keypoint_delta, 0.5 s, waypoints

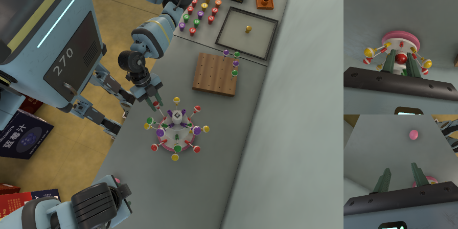R -156 601 -57, -1 100 0, -55 0 83, 50. L -66 694 269, 35 83 -44, 77 2 64, 25. Base. Camera 1609, -1 95 32, 100 1 0

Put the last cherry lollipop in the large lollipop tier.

R500500500 L507516492516500513483499485 B500500500
